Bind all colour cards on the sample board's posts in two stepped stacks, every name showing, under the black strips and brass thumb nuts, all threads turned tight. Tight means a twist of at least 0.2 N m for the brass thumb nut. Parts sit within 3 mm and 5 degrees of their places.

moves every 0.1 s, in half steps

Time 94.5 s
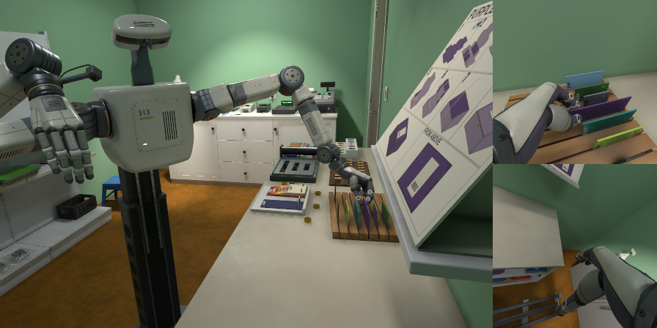C517 R419545397500600500564500423096t515488623i521606624m504606625r487607622l472604602e334542413 L600624515497581442401506514000t515460624i523446625m506446625r490460564l479461558e544520579

Lt502482492r500500497l501500497
L500490500t502482493i498509496r500500497l501500498
L500466500m499510495l500500498
L500436500r500500497l500500498
L497404501499498502500
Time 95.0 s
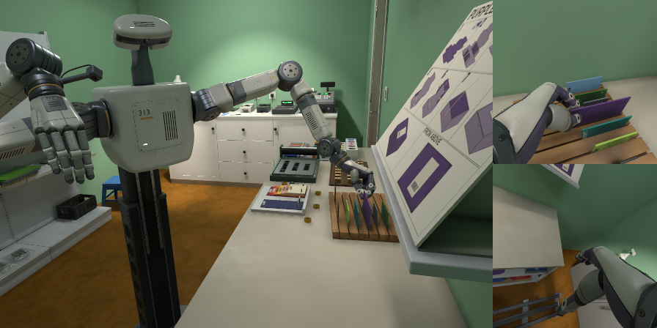C517 R420545397500600500564500423096t515488623i521606624m504606625r487607622l472604602e334542413 L600615515497581442401506514000t515460624i523447625m506447625r490460560l479461554e542516581

L482394510495492511500r500499497l500499498
L449414527487478527500
L423446543479466541500
L411482550474460548500r499499498l500499499
L408506551473458549500
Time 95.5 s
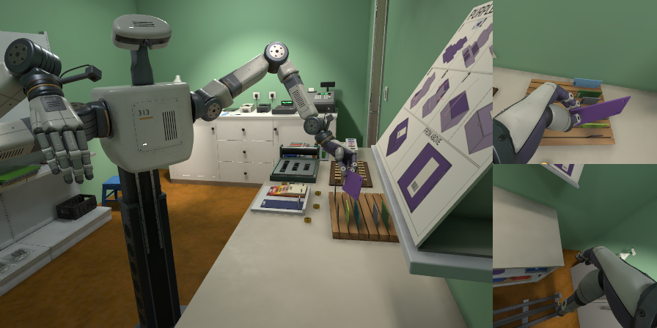C517 R419545397500600500564500423096t515488623i521606624m504606625r487607622l472604602e334542413 L584599523491569429403477490000t515460624i523447625m506447625r490459557l479459552e531498592

L406520551472458551500
L407520549472458551500r500498499l500499499e462500563
L404518550472458551500
L404516550473460549500
L402516549473460549500
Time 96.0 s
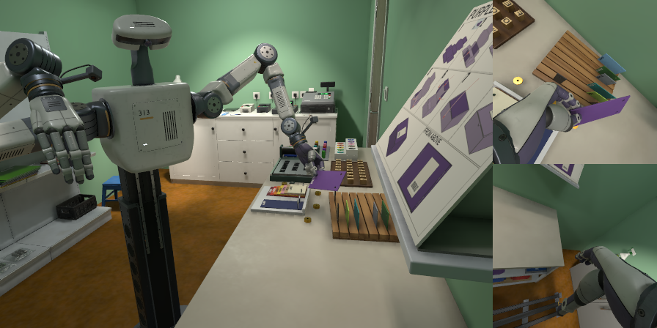C517 R419545397500600500564500423096t515488623i521606624m504606625r487607622l472604602e334542413 L560603535496546411431434469000t515460624i523447625m506447625r490457556l478458551e520498608

L401518551472458551500
L404520550475458550500
L404524550475458550500
L405532548474460548500
L406542547474460548500
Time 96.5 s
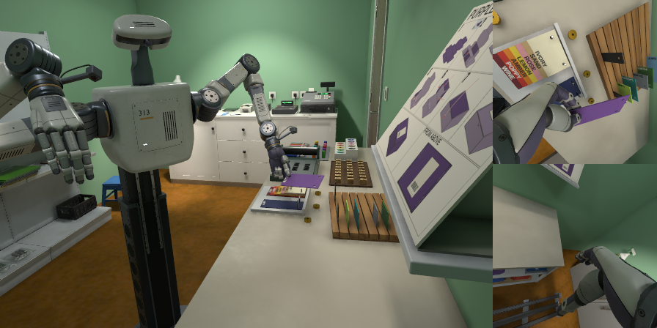C517 R419545397500600500564500423096t515488623i521606624m504606625r487607622l472604602e334542413 L536608547515525405478407472000t515460624i523447625m506447625r490457556l478458551e501507629

L410556544475462546500
L419562541477466543500e400586560
L436558530483474534500e413578544
L454546520489482524500e439556525
L475526510494490513500e470530509
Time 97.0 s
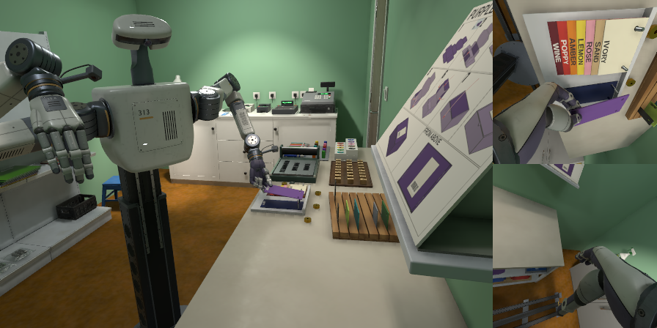C517 R419545397500600500564500423096t515488623i521606624m504606625r487607622l472604602e334542413 L519621555533517407512402487000t515460624i523447625m506447625r490457556l478458551e478527642

L492510505e491506504
Le503496499
hold
hold
Lt501481492i499508497
hold
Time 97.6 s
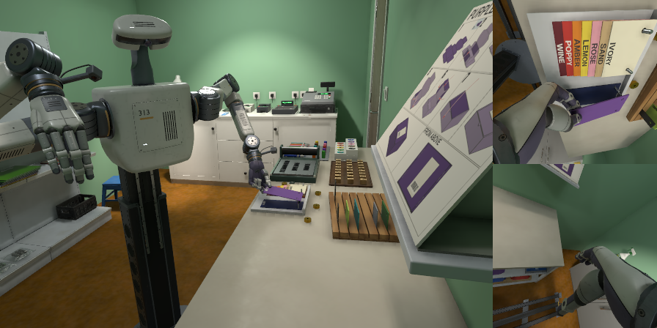C517 R419545397500600500564500423096t515488623i521606624m504606625r487607622l472604602e334542413 L519622556533517407513402487000t515460624i523447625m506447625r490457556l478458551e477527643

L502504501499500497500
L502512501500500493500
L502516501501498491500
L500512500
L500510500
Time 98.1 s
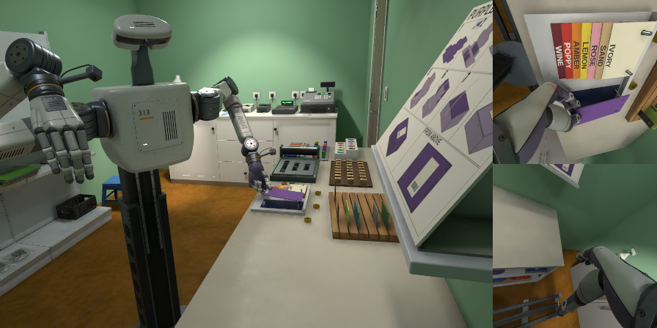C517 R419545397500600500564500423096t515488623i521606624m504606625r487607622l472604602e334542413 L519624556534516407509401487000t515460624i524447625m506447625r490457556l478458551e476531643

L503508499
L503508499501500503500
L503508499502500511500
L503508499505500515500
L504508498504500517500
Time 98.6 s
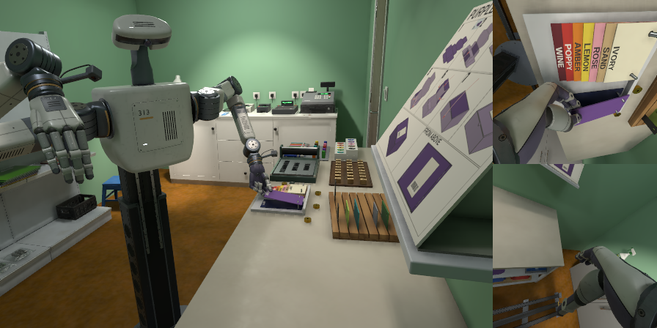C517 R419545397500600500564500423096t515488623i521606624m504606625r487607622l472604602e334542413 L520626556533519408515402485000t515460624i524447625m506447625r490457556l478458551e482530642

L501506498504500512500
hold
hold
hold
Lt502478490i497510496m499511494
Lt503471485i496513494m499514492
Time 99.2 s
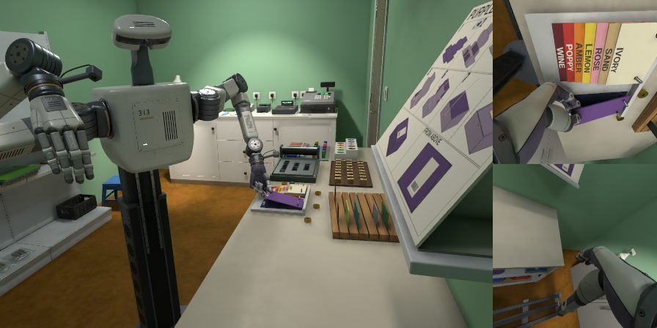C517 R419545397500600500564500423096t515488623i521606624m504606625r487607622l472604602e334542413 L520627555532522408520403483000t515459624i524447625m506447625r490457556l478458551e487527640

Lt503470485i496514494m499515492e487506506
hold
Lt504474487i498514494m503514492e481510507
L498498499499500502500t502487495i500506498m502506497
Lt500501500i500499500m499499500
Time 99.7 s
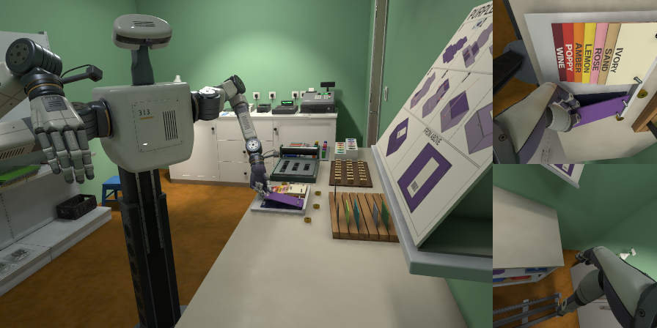C517 R420545397500600500564500423096t515488623i521606624m504606625r487607622l472604602e334542413 L520627555532522408520403484000t514459624i523447625m503447625r490457556l478458551e484529641

L500496500t500502500i500497500m499497500
L500494500t500504500i500495500m499496500
L499494502t500505500i500494500m500494500r500501502l500501501
L496492502t501505500m502495500r500502506l501502505
L487494506i500498500r500501504l500501504
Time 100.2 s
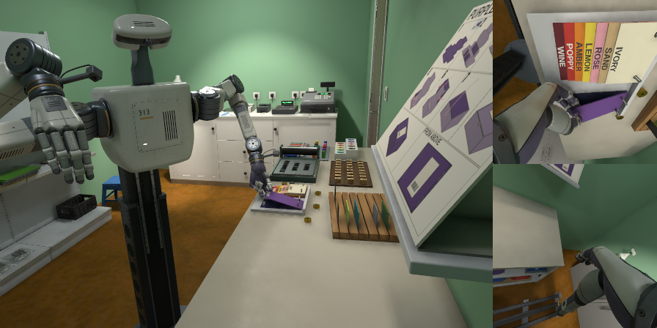C517 R420545397500600500564500423096t515488623i521606624m504606625r487607622l472604602e334542413 L520626555532522408520403484010t514465624i523440625m503441625r490458558l478459553e482528642

L475496513m502499500r500503504l501501506
L465496521m502499500r500502504
L459494524l501501503
L461490525
L472486522m501500500r500500502l500501501e438488503
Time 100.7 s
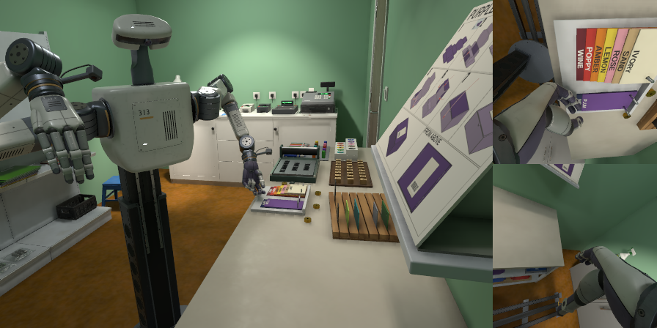C517 R419545397500600500564500423096t515488623i521606624m504606625r487607622l472604602e334542413 L512624560532522408520403484013t515467624i523439625m506439625r490461564l479461559e468528644

L488470519501502498500l500500501
L504452512502504497500r500499501
L544444495508514484500r500499501
L588450473515526469500
L622462454520536458500
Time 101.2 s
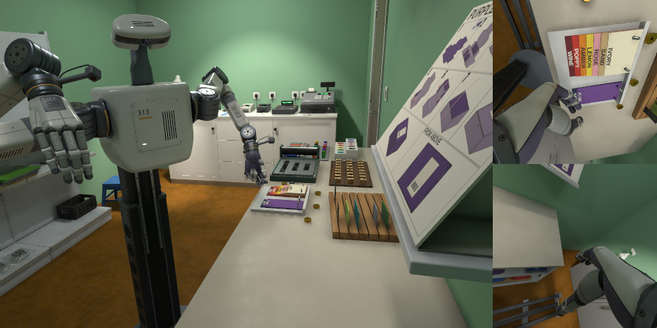C517 R419545397500600500564500423096t515488623i521606624m504606625r487607622l472604602e334542413 L518613561526525407508403477013t515467624i523439625m506439625r490460566l479461560e469518642

L637470445523540453500e669446447
L637474443523540453500e654452434
L628474442520540454500e626466433
L622474443520538454500e591498451
L629474443521540452500e574526466
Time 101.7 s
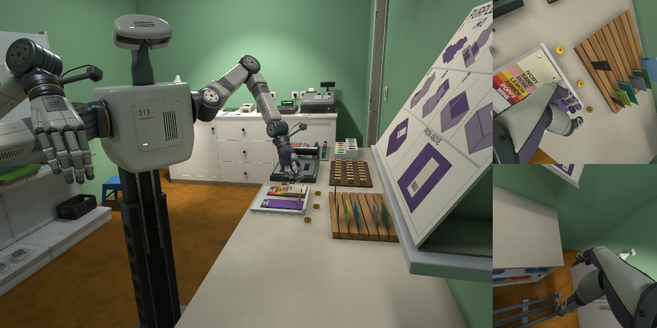C517 R419545397500600500564500423096t515488623i521606624m504606625r487607622l472604602e334542413 L550607546504537407459416464013t515467624i523439625m506439625r490460566l479461560e504509628

L639480446524540451500e563548476
L642486446524540451500
L638494444524540451500
L639500442522542450500
L637506443524542451500
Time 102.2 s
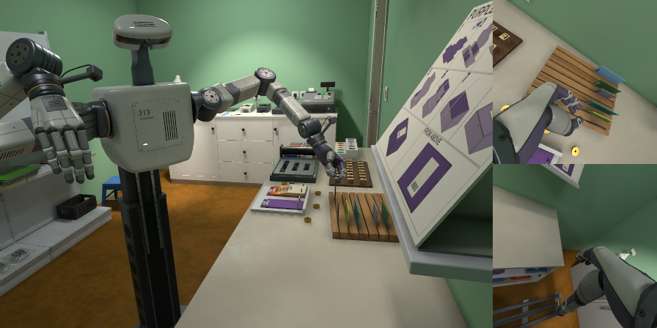C517 R420545397500600500564500423096t515488623i521606624m504606625r487607622l472604602e334542413 L584605532491557418418449474013t515467624i523439625m506439625r490460566l479461560e521524620

L637510443525540450500
L637512443525540450500
L637514443523540449500
L628522442523538453500
L616534441522536455500
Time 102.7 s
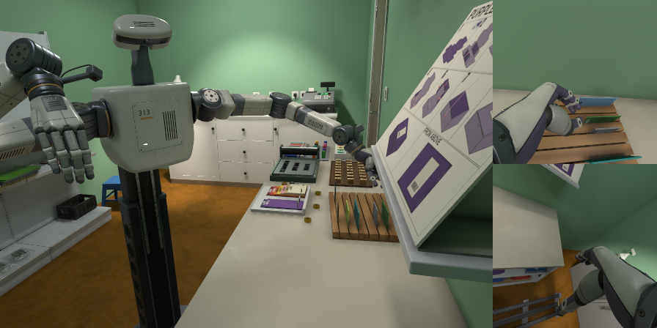C517 R420545397500600500564500423096t515488623i521606624m504606625r487607622l472604602e334542413 L617609518492576435400491501013t515467624i523439625m506439625r490460566l479461560e536549602

L586548451517526466500
L546554465510514480500
L515544484
L502520497
hold
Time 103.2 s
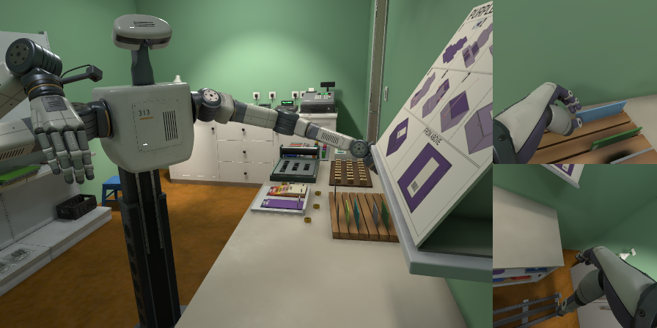C517 R420545397500600500564500423096t515488623i521606624m504606625r487607622l472604602e334542413 L629619510497582442401506514013t515467624i523439625m506439625r490460566l479461560e540562586

hold
hold
hold
L502518489t500497501i500505500m500505500
L500532481
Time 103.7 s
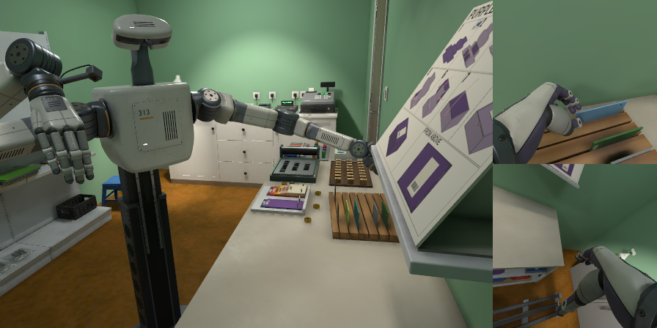C517 R419545397500600500564500423096t515488623i521606624m504606625r487607622l472604602e334542413 L629620510497582442401506514011t515466624i523440626m506440625r490460566l479461560e540563586

L499530483t500496500i500505500m500505500
Lt500494500i500506500m500505500
Li500506500m500505500
Lt500495500m500505500
Lt500495498i500503498m500502498
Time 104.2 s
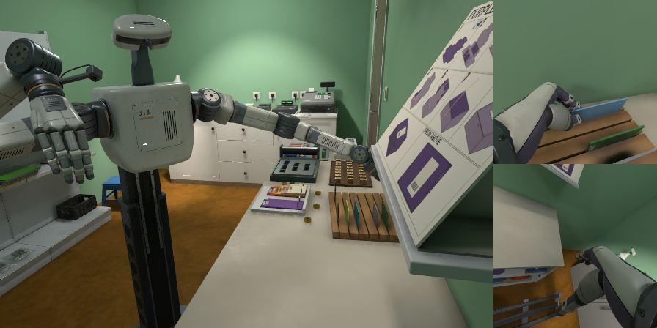C517 R419545397500600500564500423096t515488623i521606624m504606625r487607622l472604602e334542413 L629624508497582442401506514000t515462625i524447626m507447626r490460566l479461560e540565583

Lt501487494i499505497m499505496r500500497l500500498
Lt502479491i498508496m499508495l501500497
L501496498i497509496m499509495r500500497
L500472500r500500497l501499497
L498444499r500500497
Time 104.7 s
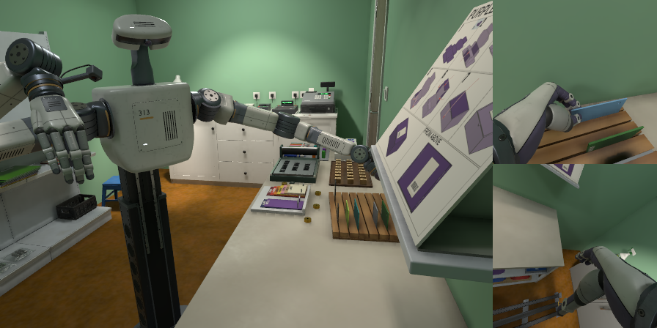C517 R420545397500600500564500423096t515488623i521606624m504606625r487607622l472604602e334542413 L629622508497582442401506514000t515460624i523447625m506447625r490460562l479460556e540564583

L496406502497498501500i498510496r500500497l500500498
L484388506496496507500t503481492r500500497l500500498
L449404527489482521500
L410438544481470538500r500499497l500499498
L382478558476460549500
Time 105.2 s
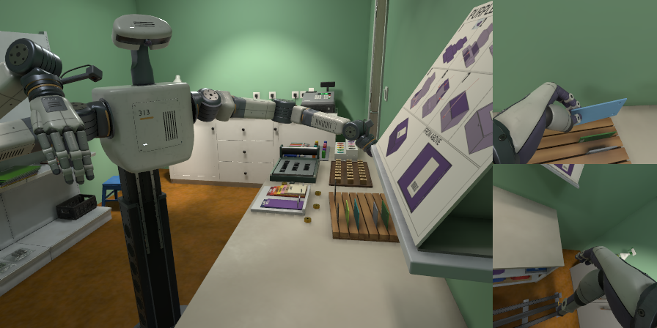C517 R420545396500600500564500423096t515488623i521606624m504606625r487607622l472604602e334542413 L619600512494576436400493502000t515460624i524447625m506447625r491460558l479460553e537550599

L376502561474458552500
L371516560473456554500r499499499l500499498
L371520560473456554500e446414565
L370520559473456554500
L371516560471456553500r500498499
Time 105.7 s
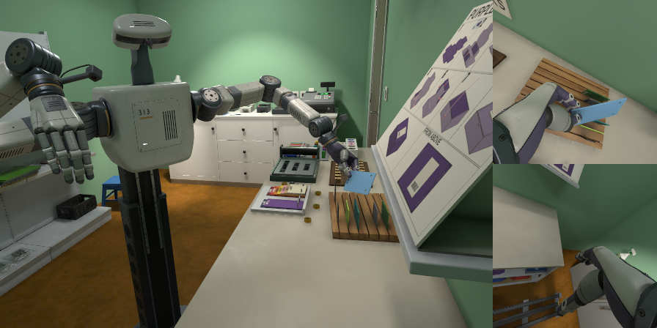C517 R420545397500600500564500423096t515488623i521606624m504606625r487607622l472604602e334542413 L588601526493555417419449473000t515460624i524447625m506447625r490458556l478458551e523528618

L367518560472456555500
L368518558473458554500
L368520558473456554500
L368522558473456554500
L375530555472458551500e443472525
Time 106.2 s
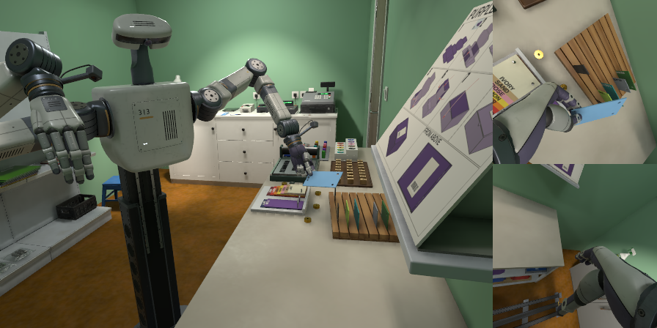C517 R419545397500600500564500423096t515488623i521606624m504606625r487607622l472604602e334542413 L555605541508533406464413466000t515460624i524447625m506447625r490457556l478458551e508511627

L381540552474460548500e430514546
L386554548476462544500e414556564
L388564545476464544500e396582569
L407562538481472538500e407578552
L432550525487480527500e429560533
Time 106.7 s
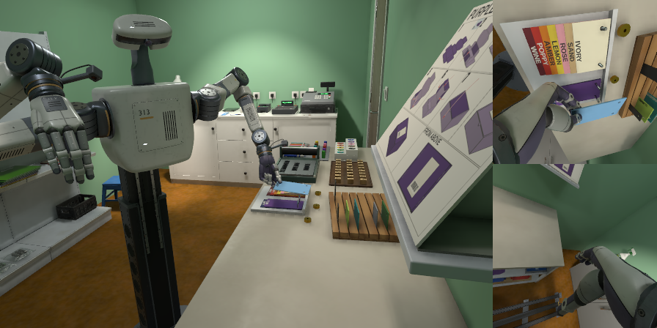C517 R419545397500600500564500423096t515488623i521606624m504606625r487607622l472604602e334542413 L528617553529520406509402482000t515460624i524447625m506447625r490457556l478458551e486523640

L463532514495490516500e459536516
L488516504498496506500e484516506
L499504502
hold
hold
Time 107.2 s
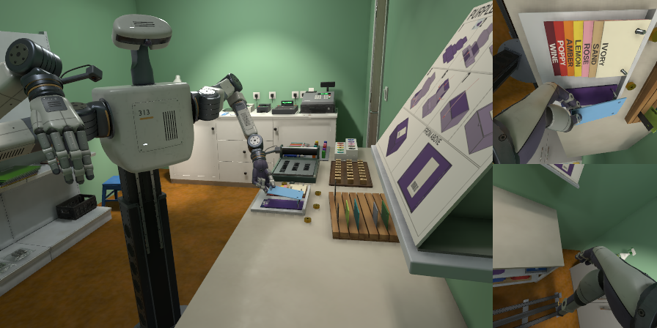C517 R420545397500600500564500423096t515488623i521606624m504606625r487607622l472604602e334542413 L523621554533519407516402486000t515460624i524447625m506447625r490457556l478458551e481527642

hold
hold
L503508499499498502500
L503516499499496502500
L501516498
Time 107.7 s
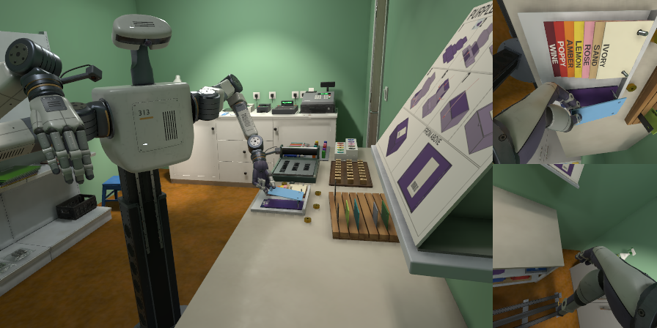C517 R419545397500600500564500423096t515488623i521606624m504606625r487607622l472604602e334542413 L523623554534519408517402486000t515460624i524447625m506447625r490457556l478458551e481529642

L498512499
L500508500
L500508500
L503506499502500508500
L503506499503500514500
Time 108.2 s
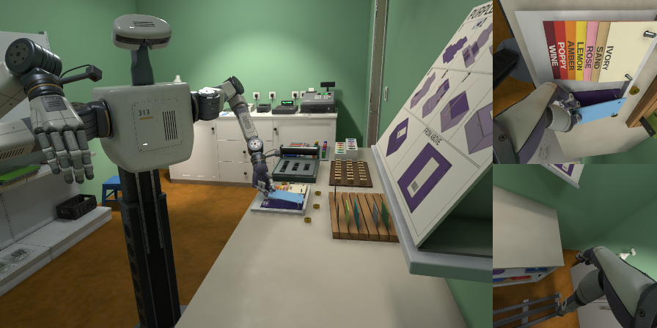C517 R419545397500600500564500423096t515488623i521606624m504606625r487607622l472604602e334542413 L523625554534520408519403486000t515460624i524447625m506447625r490457556l478458551e484530641

L503506499504500517500
L504504498505498515500
hold
hold
L500500500
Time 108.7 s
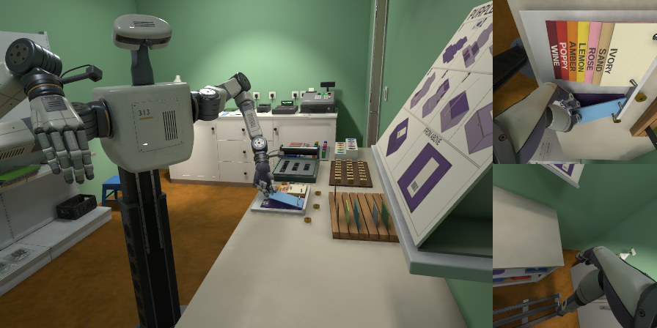C517 R420545397500600500564500423096t515488623i521606624m504606625r487607622l472604602e334542413 L524626554532526409529406484000t515460624i524447625m506447625r490457556l478458551e490527639

hold
hold
Lt502490497i499505498m499504498
L500498500t501500500i500501500m500501500
L500496500t500502500i500498500m500498500
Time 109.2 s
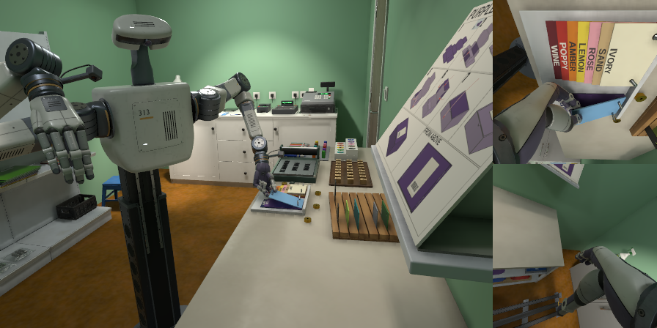C517 R419545397500600500564500423096t515488623i521606624m504606625r487607622l472604602e334542413 L524626554532525409528405484000t515462624i524447626m506447625r490457556l478458551e490527639

L500494500t500504500i500496500m500496500
L497492501t500505500i500490501m500493500r500501502l500501501
L493492503t500505500i500493500r500504503l501502505
L483494508t500503500i500497499r500501505l500501504
L471496515i500500499r500501504l501502504
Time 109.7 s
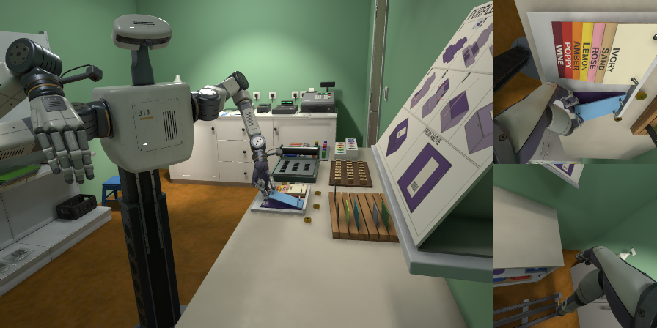C517 R420545397500600500564500423096t515488623i521606624m504606625r487607622l472604602e334542413 L522624555532525409528405484013t515467624i524439625m506439625r490459560l478460555e488525640

L464496520r500499505l500501504
L462496523l501501504
L468490524r500499503
L477482521r500500502
L489464517500502500500l500500501
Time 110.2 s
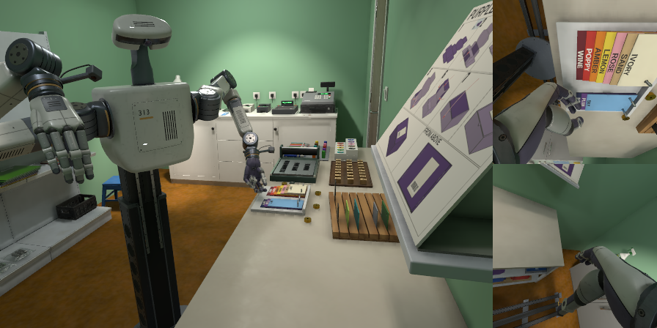C517 R419545397500600500564500423096t515488623i521606624m504606625r487607622l472604602e334542413 L514621561532525409528405484013t515467624i524439625m506439625r490459565l479461559e474523642

L505448510503506495500r500501501
L536436492510518480500r500501501
L565434473515532465500
L585444457519540455500
L588462455521542452500
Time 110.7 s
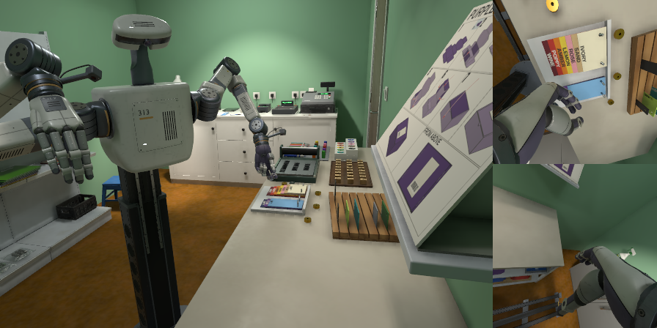C517 R419545397500600500564500423096t515488623i521606624m504606625r487607622l472604602e334542413 L526607556517531406499405469013t515467624i524439625m506439625r490460566l479461560e479510638

L571480460518534461500e602452449
L553490470511524471500e580466454
L541494476508520477500e551488473
L537496479508520477500e525514495
L551498473511524471500e512546515
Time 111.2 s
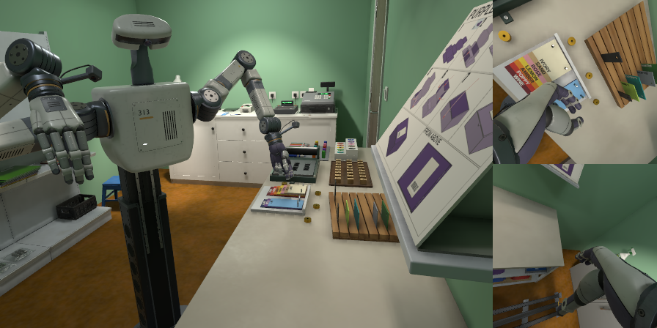C517 R419545397500600500564500423096t515488623i521606624m504606625r487607622l472604602e334542413 L539605549505538408468413462013t515467624i524439625m506439625r490460566l479461560e497504629

L570500464516532460500e524568515
L587502453521540452500
L592504449523542449500
L590506448523542449500
L588506447523544449500
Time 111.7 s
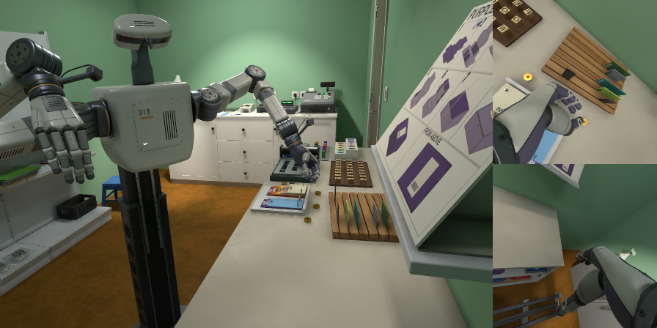C517 R420545397500600500564500423096t515488623i521606624m504606625r487607622l472604602e334542413 L560606537493555417424443469013t515467624i524439625m506439625r490460566l479461560e508519629

L587506449523544449500
L586506451522544450500
L587506449522544450500
L586506448522544450500
L581516447522542450500
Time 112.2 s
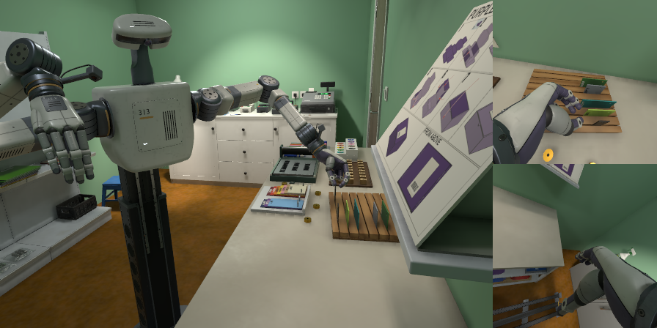C517 R420545397500600500564500423096t515488623i521606624m504606625r487607622l472604602e334542413 L582608524492574434401486497013t515467624i524439625m506439625r490460566l479461560e523530619

L575532446520538454500
L556546453515530465500
L530550467509516482500
L510540485504504493500
L499522494
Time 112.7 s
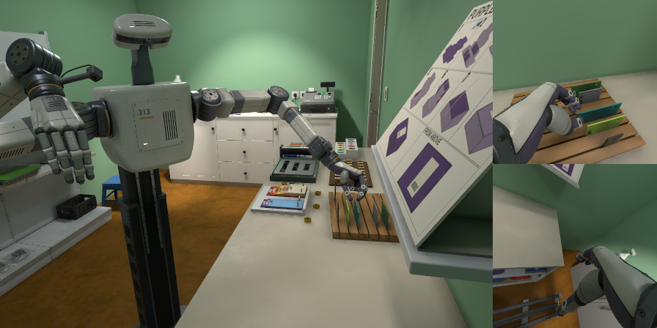C517 R420545397500600500564500423096t515488623i521606624m504606625r487607622l472604602e334542413 L592619516496582442401506514013t515467624i524439625m506439625r490460566l479461560e532541609

hold
hold
hold
hold
L501518491t500495500i500504500m500505500
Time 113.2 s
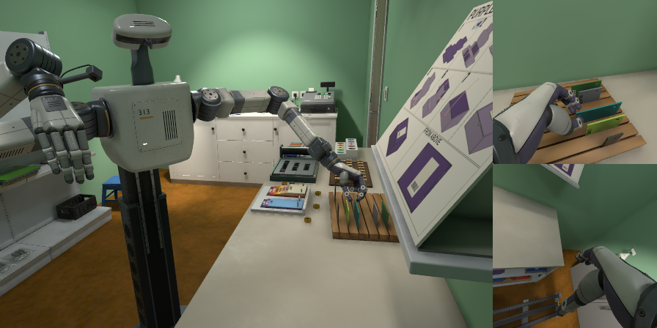C517 R420545397500600500564500423096t515488623i521606624m504606625r487607622l472604602e334542413 L592619516497582442401506513013t515467624i524439625m506439625r490460566l479461560e532542609

L499532483
L499528483t500495500i500505500m500505500
Lt500496500i500505500m500505500
Lt500496500i500505500m500505500
Li500505500m500502500
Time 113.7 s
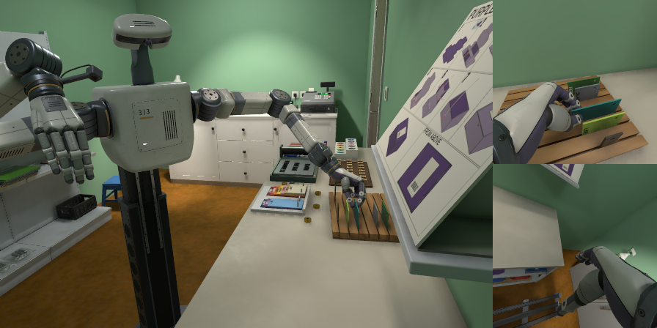C517 R419545397500600500564500423096t515488623i521606624m504606625r487607622l472604602e334542413 L592624513497582443401506514001t515462625i524446626m507446626r490460566l479461560e533545606

Lt500496498i499501499m500502498
Lt501488495i498504497m499505496r500500498l500499498
Lt502481492i498507496m499509495r500500497l501500497
L500496500t502481493i498508497l501500497
L500474500t502482493m499509496r500500497l501499497
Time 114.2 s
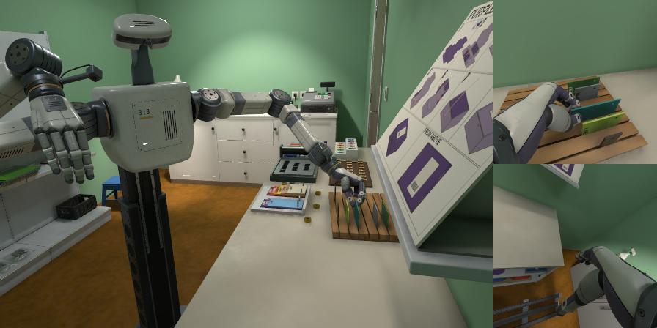C517 R420545397500600500564500423096t515488623i521606624m504606625r487607622l472604602e334542413 L592623513497582443401506514000t515459624i523446625m506446625r490460563l479461557e533545606

L499446502r500500497l501500497
L496410502498498503500m499510495r500500497l500500498
L488390507496494507500r500500497l500500498
L467404522488482523500
L442436539480468539500r500499497l500499498
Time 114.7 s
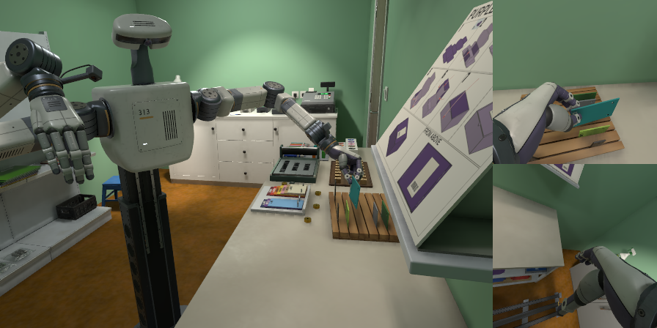C517 R419545397500600500564500423096t515488623i521606624m504606625r487607622l472604602e334542413 L587602516494578437400496504000t515459624i523446625m506447625r491460559l479460553e528536614

L428476549476460549500
L427500551475458550500
L426516552474456552500m499509496r499499499l500499499
L425518550474456552500
L423516550475456553500
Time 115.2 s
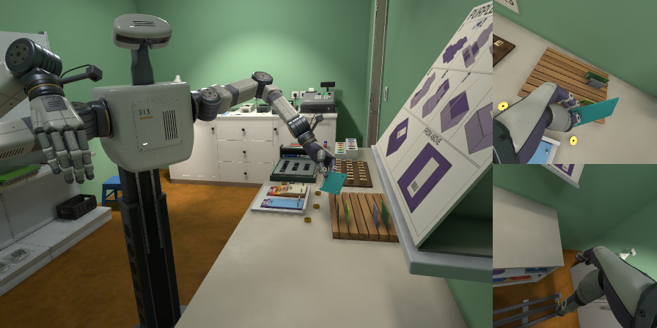C517 R420545397500600500564500423096t515488623i521606624m504606625r487607622l472604602e334542413 L568601528492557419416451474000t515459624i523446625m505447625r490459557l478459551e516526624

L423514550477458551500r500499499l500499499
L423516550475458550500
L422518548475458550500e447476528
L422520548475458550500
L422524548475458550500
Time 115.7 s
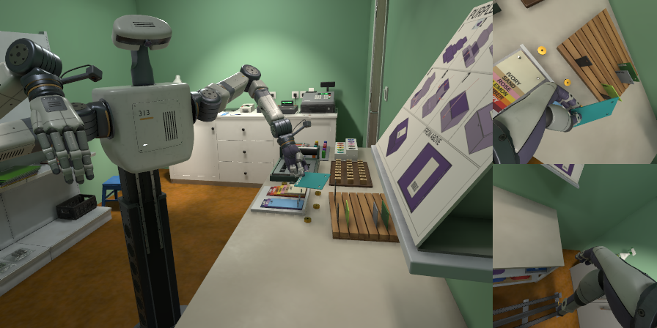C517 R419545397500600500564500423096t515488623i521606624m504606625r487607622l472604602e334542413 L549605540505536407459416465000t515459624i523446625m505447625r490458556l478458551e503519632

L423530546476460549500
L427536544477462547500e474480507
L431548541478462545500e461520525
L430560543478460545500e434560543
L437560536481466540500t501483493i499509496m500509495r500499500e427576544
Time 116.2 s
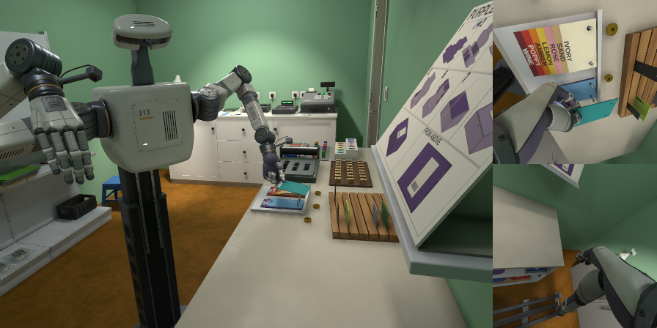C517 R420545397500600500564500423096t515488623i521606624m504606625r487607622l472604602e334542413 L531616551527523406508403479000t515459624i523446625m505447625r490458556l478458551e492519637

L453548525485478531500e440566531
L474532512491488518500e466540516
L488516504e488518504
L498504499
hold
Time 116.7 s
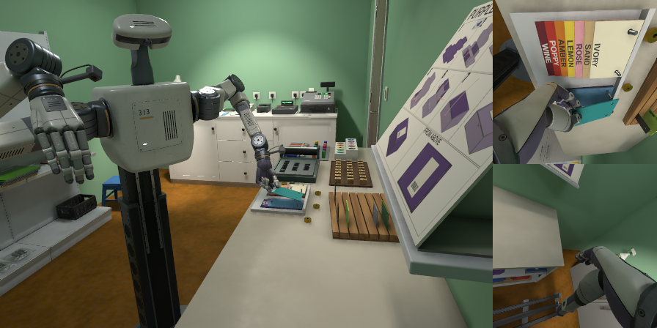C517 R420545397500600500564500423096t515488623i521606624m504606625r487607622l472604602e334542413 L527621553532520407519403485000t515459624i524446625m505447625r490457556l478458551e483529641

hold
hold
hold
L500506500505494496500
L500512500507488493500
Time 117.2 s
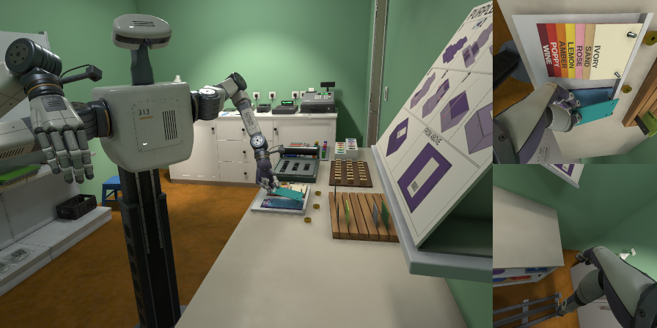C517 R419545397500600500564500423096t515488623i521606624m504606625r487607622l472604602e334542413 L527622554535522409518403483000t515459624i524446625m505447625r490457556l478458551e486526640

L498512499505490496500
L501510498
L500508500
L499508502
L500510500502500508500t500483493
